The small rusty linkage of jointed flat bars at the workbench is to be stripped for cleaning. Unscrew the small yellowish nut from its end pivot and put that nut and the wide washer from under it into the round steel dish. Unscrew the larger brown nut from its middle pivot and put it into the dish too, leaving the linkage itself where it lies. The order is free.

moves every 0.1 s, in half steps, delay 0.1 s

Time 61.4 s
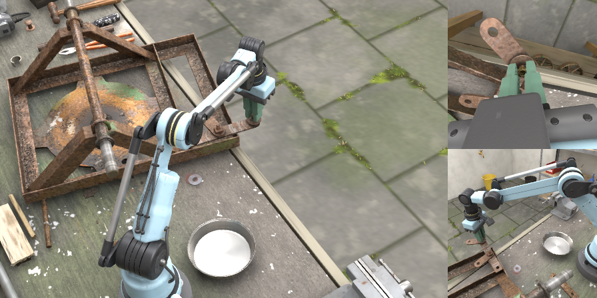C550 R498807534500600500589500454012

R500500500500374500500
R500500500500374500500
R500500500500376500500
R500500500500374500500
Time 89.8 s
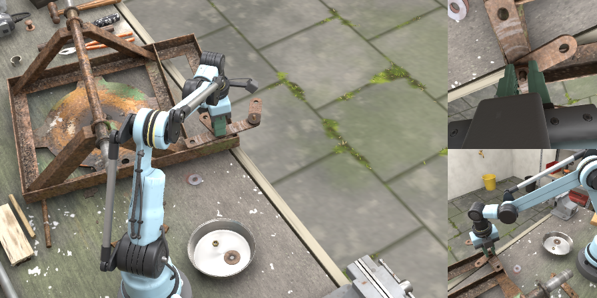C550 R476809525500600500463500593018

R500500500500400500500
R500502500500446500500
hold
hold
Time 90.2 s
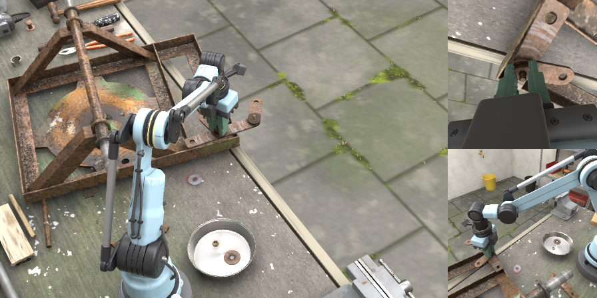C550 R476809525500600500413500550018

hold
R500502500500500500514
hold
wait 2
R500500500500502500500
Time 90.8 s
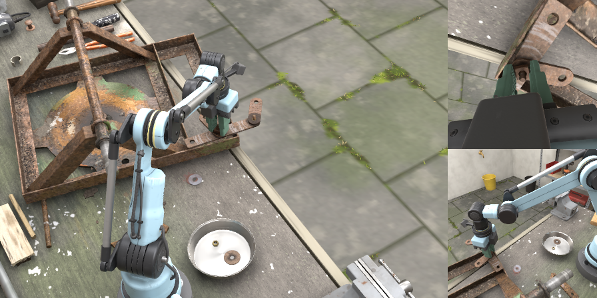C550 R476810525500600500413500548029

hold
R500500500500526500500
R500500500500572500500
R500500500500608500500
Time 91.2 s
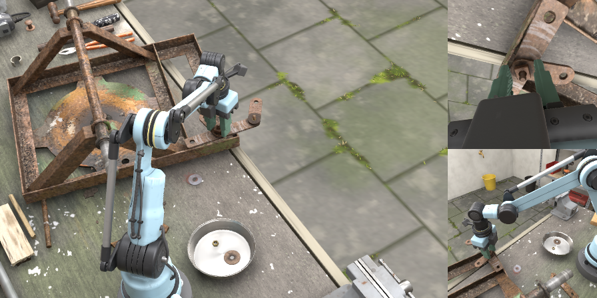C550 R476810525500600500419500559032

R500500500500620500500
R500500500500622500500
R500500500500624500500
R500500500500624500500
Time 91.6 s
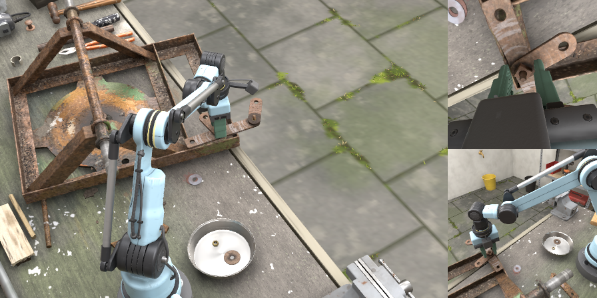C550 R476810526500600500489500599032

R500500500500622500500
R500500500500622500500
R500500500500622500500
R500500500500624500500
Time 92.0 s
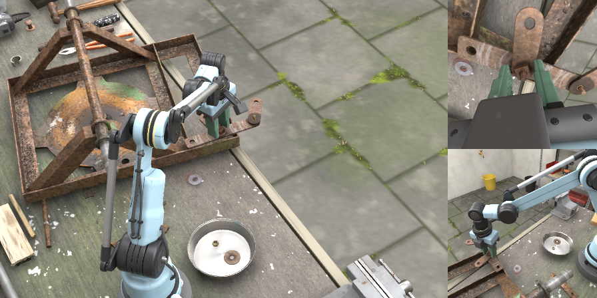C550 R476810526500600500568500573032

R498500500500622500500
R498500500500624500500
R500498500500624500500
R500498500500622500500
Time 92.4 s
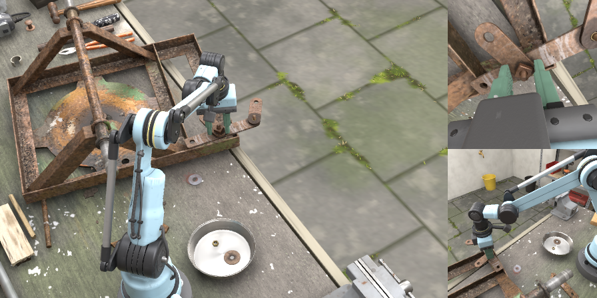C550 R476810526500600500600500497032

R500500500500624500500
R500500500500624500500
R500500500500624500500
R500500500500622500500
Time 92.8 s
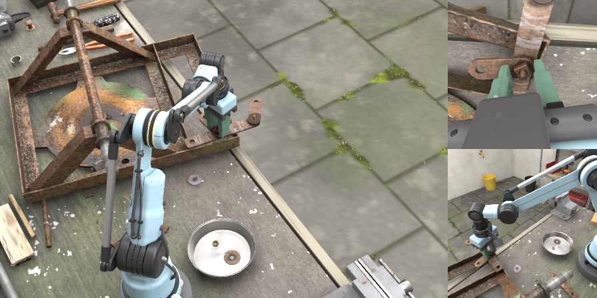C550 R476809526500600500563500422032

R500500500500622500500
R500500500500624500500
R500500500500622500500
R500500500500598500500
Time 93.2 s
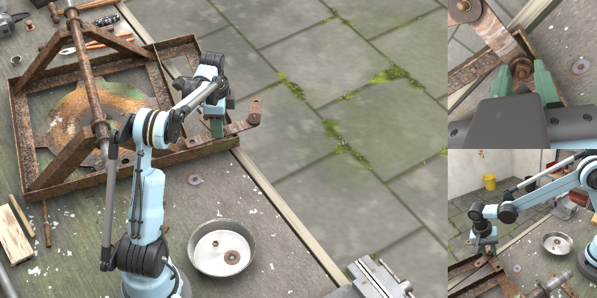C550 R476809525500600500482500402032

R500500500500552500500
R500500500502516500500
hold
R500500500500500500500
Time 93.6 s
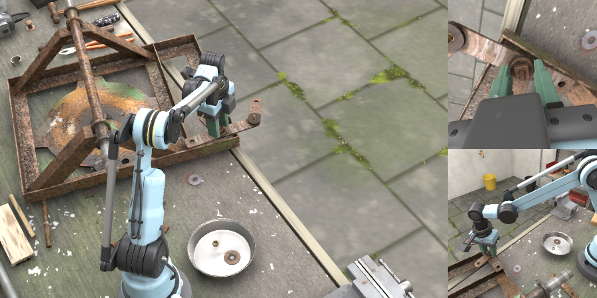C550 R476809526500600500451500413032

R500500500500500500468
hold
hold
hold
hold
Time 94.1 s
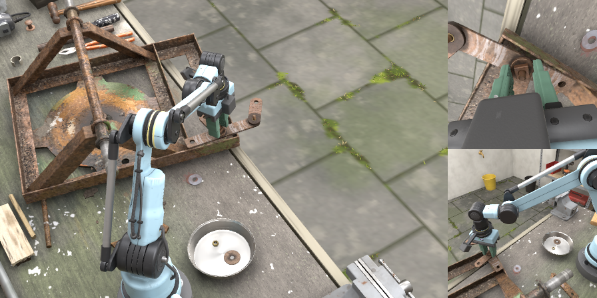C550 R476809526500600500450500413022

hold
R500500500500492500500
R500500500500452500500
R500502500498408500500
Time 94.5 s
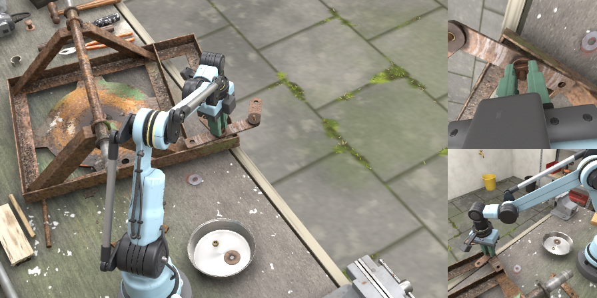C550 R476809526500600500455500411018

R500502500498382500500
R500502500500378500500
R500502500500376500500
R500502500500376500500
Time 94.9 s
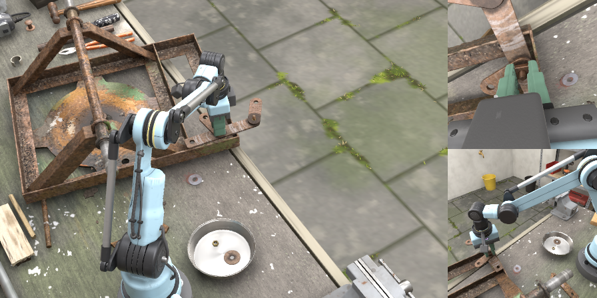C550 R476809525500600500532500405018

R500502502500376500500
R500502502500378500500
R500502502500378500500
R500502502500378500500
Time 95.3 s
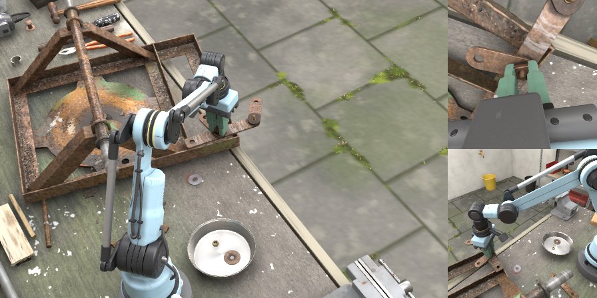C550 R476809525500600500592500462018

R500502502500376500500
R500502502500376500500
R500502502500376500500
R498502502502378500500
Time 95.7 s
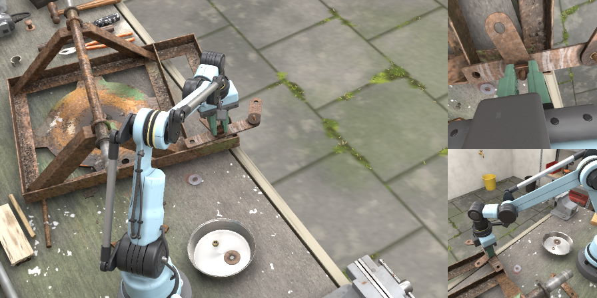C550 R476809525500600499589500545018

R498502502502378500500
R498502502500376500500
R498502500500376500500
R498502500500376500500
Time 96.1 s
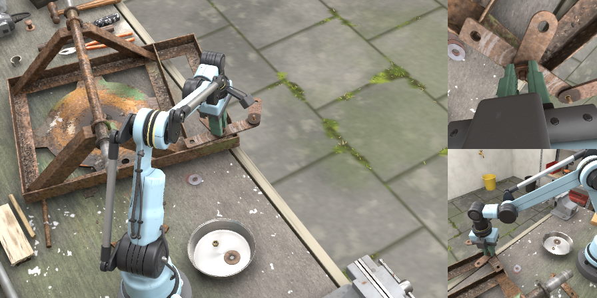C550 R476809525500600499525500597018

R498502500500376500500
R498502500500376500500
R498502500500376500500
R498502500500384500500
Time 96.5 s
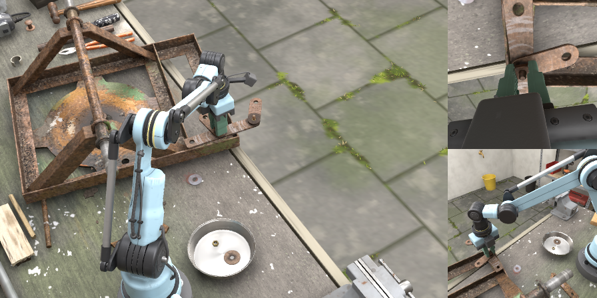C550 R476809526500600500443500582018

R498502500500424502500
hold
R500502500500494500500
hold
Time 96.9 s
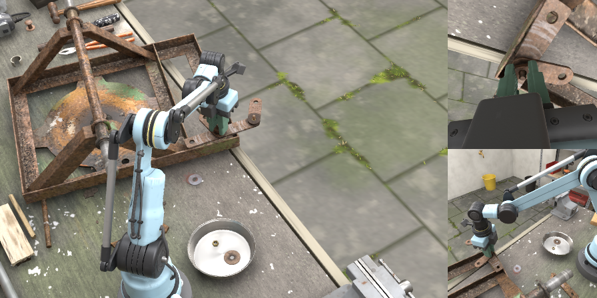C550 R476809526500600500413500549018

hold
R500502500500502500514
hold
hold
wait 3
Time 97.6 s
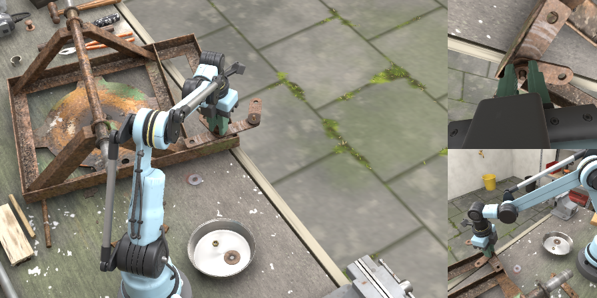C550 R476809526500600500413500549024

hold
hold
R500500500500526500500
R500500500500570500500
R500500500500606500500
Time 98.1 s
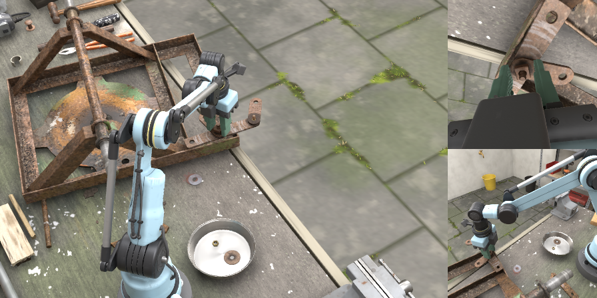C550 R476809526500600500416500554032

R500498500500620500500
R500498500500624500500
R500500500500622500500
R500500500500624500500
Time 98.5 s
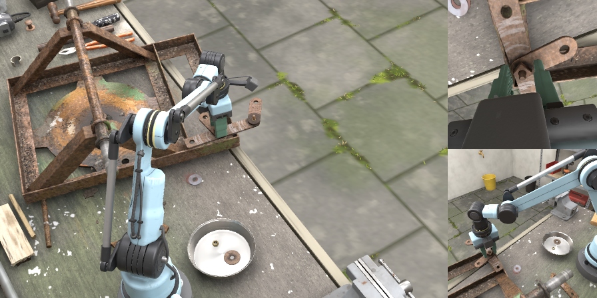C550 R476809526500600500479500598032

R500500500500624500500
R500500500500624500500
R500500500500624500500
R500500500500622500500
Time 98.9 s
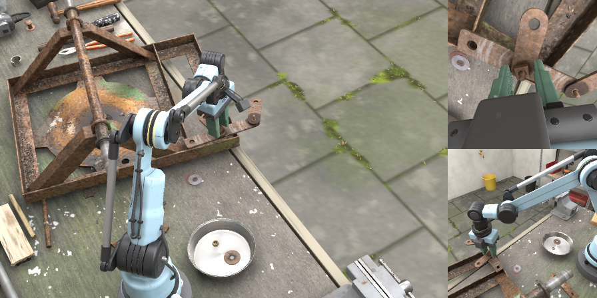C550 R476809526500600500560500580032

R500500500500624500500
R500500500500624500500
R500500500500622500500
R500500500500622500500
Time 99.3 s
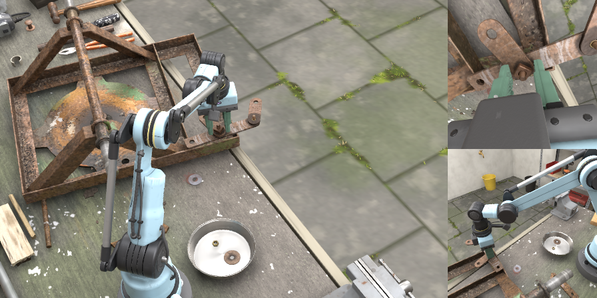C550 R476809526500600500600500507032

R500500500500624500500
R500500500500624500500
R500500500500624500500
R500500500500622500500
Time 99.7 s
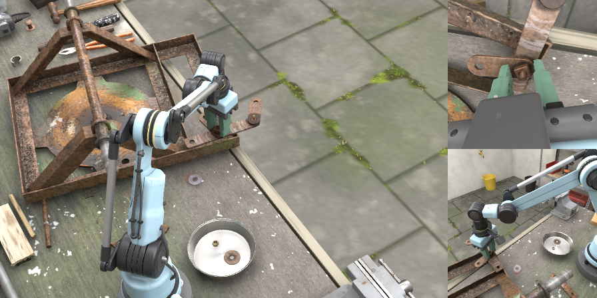C550 R476809526500600500571500429032

R500500500500622500500
R500500500500624500500
R500498500500624500500
R498498500500598500500
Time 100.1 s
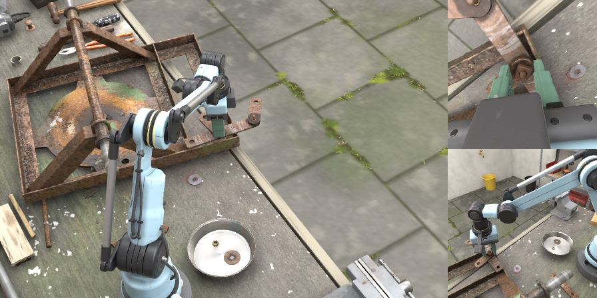C550 R476809526500600500493500400032

R498500500500552500500
hold
hold
hold
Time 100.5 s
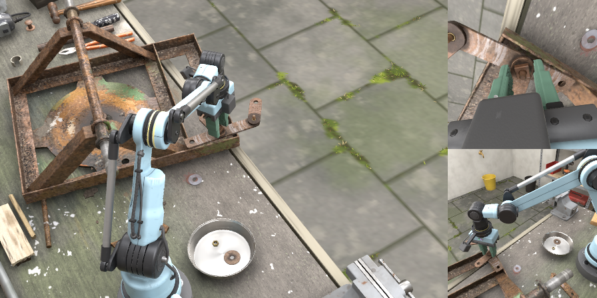C550 R476809526500600500451500413032

R500500500500500500468
hold
hold
hold
hold
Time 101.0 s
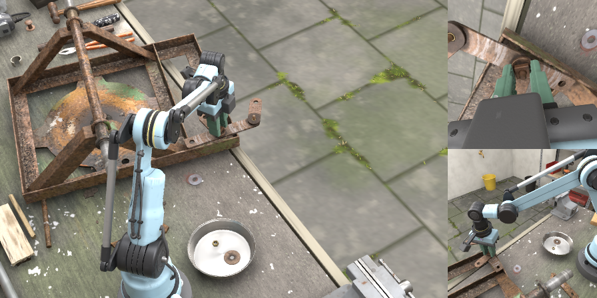C550 R476809526500600500451500413019

hold
R502500500500474500500
R502500500500428500500
R502502500500392500500
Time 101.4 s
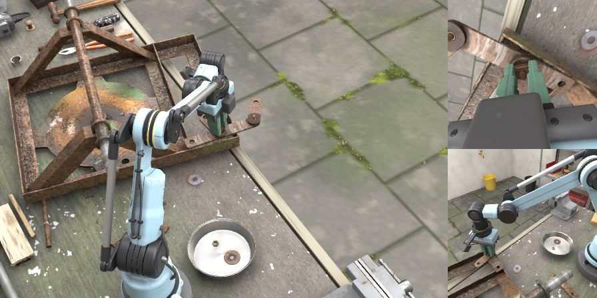C550 R476809526500600500456500410018

R500502500500380500500
R500502500500378500500
R500502500500376500500
R500502500500376500500
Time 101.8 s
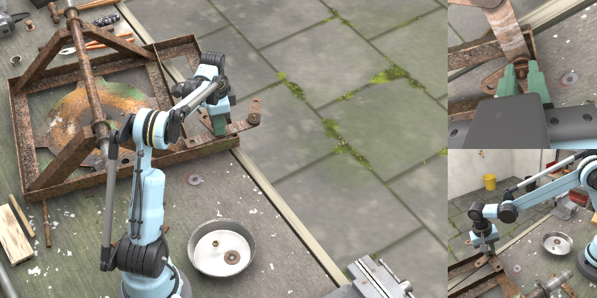C550 R476809525500600500532500405018

R500502502500376500500
R500502502500376500500
R500502502500378500500
R500502502502378500500
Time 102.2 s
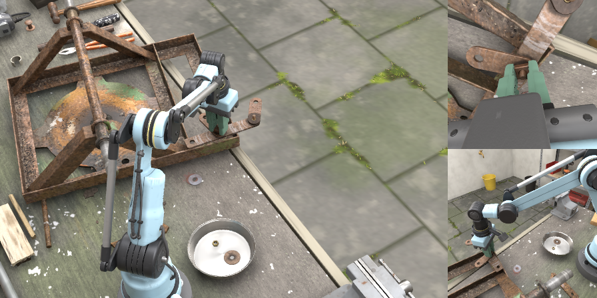C550 R476809525500600499593500462018

R500502502502376500500
R498502502500376500500
R498502502500378500500
R498502502500376500500
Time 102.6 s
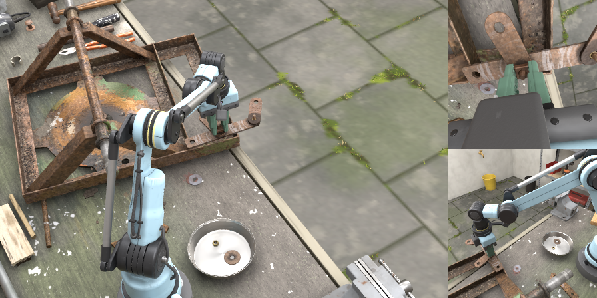C550 R477809525500600500589500545018

R498502502500376500500
R498502500500378500500
R498502500500376500500
R498502500500376502500
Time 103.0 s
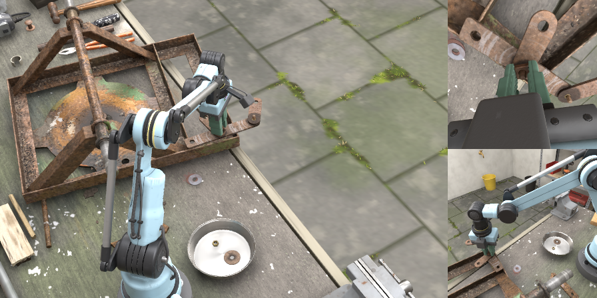C550 R477809526500600500525500597018

R498502500500376500500
R498502500500376500500
R498502500500376500500
R498502498500404500500
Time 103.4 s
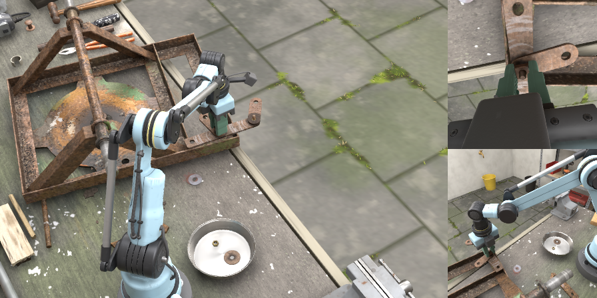C550 R477809526500600500442500582018

R498502498500448500500
hold
hold
hold
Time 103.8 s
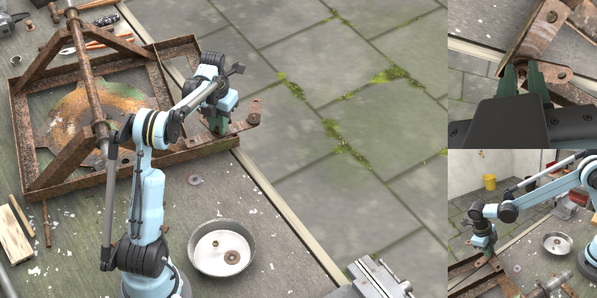C550 R477809526500600500413500549018

R498502498498502500514
hold
hold
hold
R500500500500500500500
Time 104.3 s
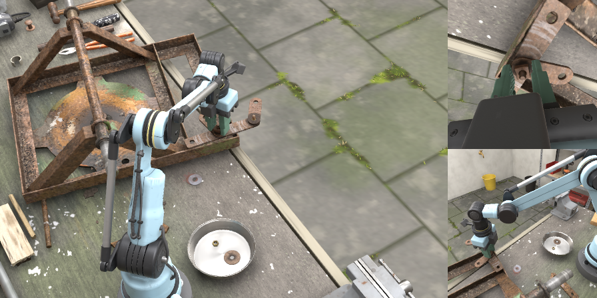C550 R476809526500600500413500549032

hold
R500500500500526500500
R500500500500572500500
R500500500500608500500
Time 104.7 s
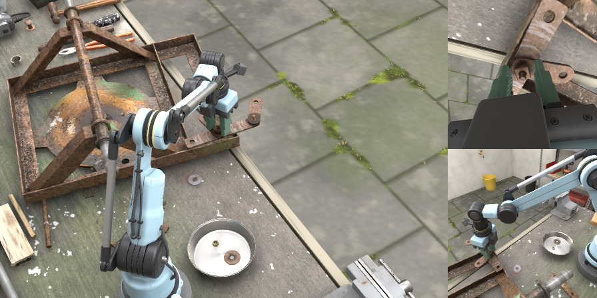C550 R476809525500600500419500559032

R500500500500622500500
R500500500500622500500
R500500500500622500500
R500500500500622500500
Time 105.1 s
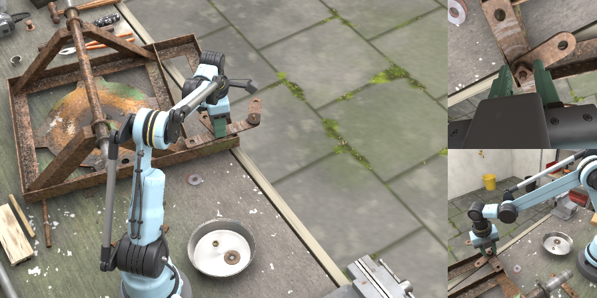C550 R476809525500600500489500599032

R500498500500624500500
R500498500500624500500
R500500500500624500500
R500500500500622500500
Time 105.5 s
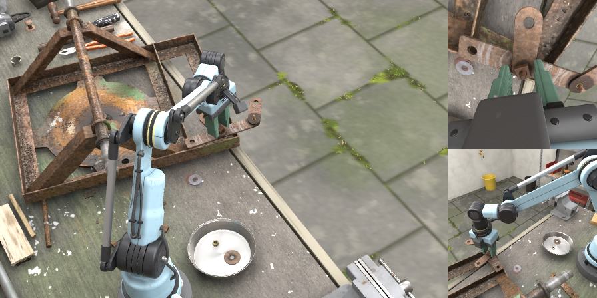C550 R476809525500600500568500573032

R500500500500622500500
R500500500500624500500
R500500500500622500500
R500500500500622500500
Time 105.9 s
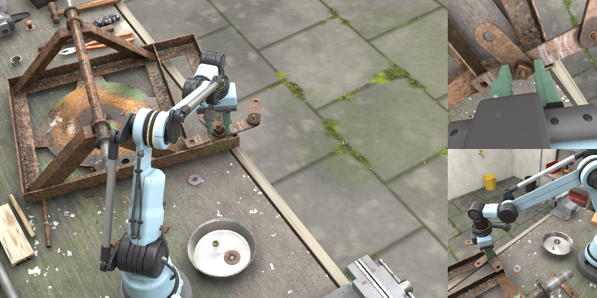C550 R476809526500600500600500496032

R500500500500622500500
R500500500500624500500
R500500500500624500500
R500500500500624500500
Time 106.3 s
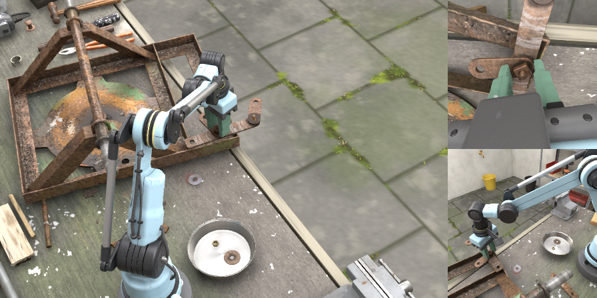C550 R476809526500600500563500422032

R500500500500624500500
R500500500500622500500
R500500500500622500500
R500500500500598500500
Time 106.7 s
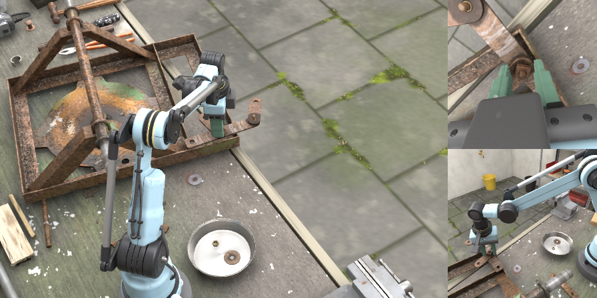C550 R476809526500600500482500402032

R500500500500552500500
hold
hold
hold
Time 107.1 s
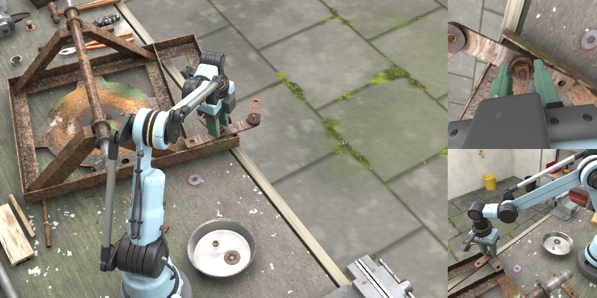C550 R476809526500600500451500413032

R500500500500500500468
hold
hold
hold
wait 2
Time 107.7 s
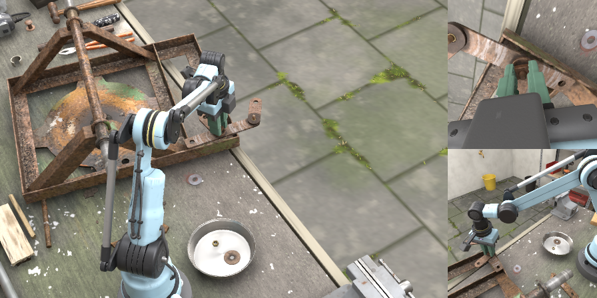C550 R476809526500600500450500413018

R500500500500474500500
R500500500500428500500
R500500500500392500500
R500500500500380500500
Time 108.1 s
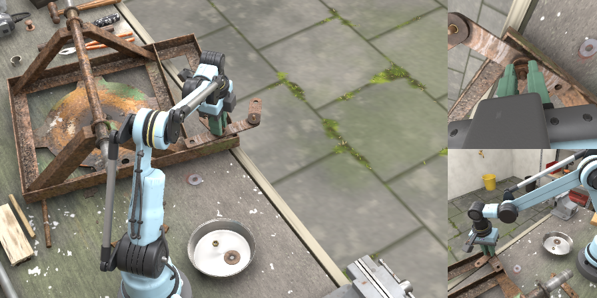C550 R476809526500600500470500405018

R500500500500378500500
R500500500500376500500
R500500500500376500500
R500500500500376500500
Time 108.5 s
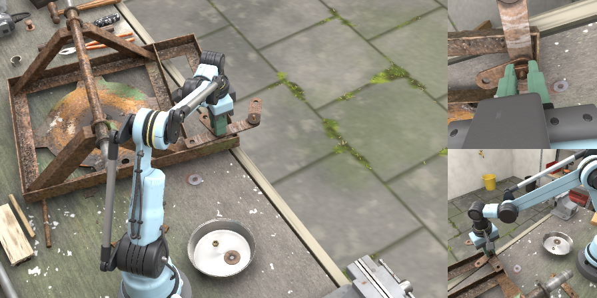C550 R476809526500600500551500414018

R500500500500376500500
R500500500500378500500
R500500500500378500500
R500500500500376500500
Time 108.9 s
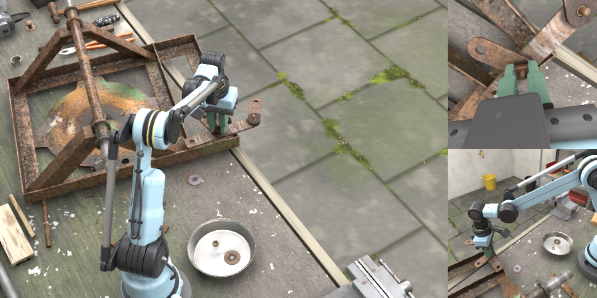C550 R476809526500600500598500482018

R500500500500376500500
R500500500500376500500
R500500500500376500500
R500500500500378500500
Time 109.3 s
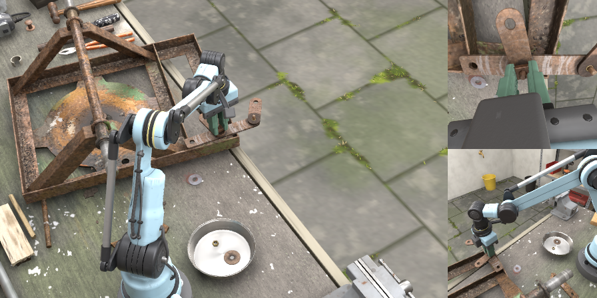C550 R476809526500600500577500563018

R500500500500378500500
R500500500500378500500
R500500500500376500500
R500500500500376500500
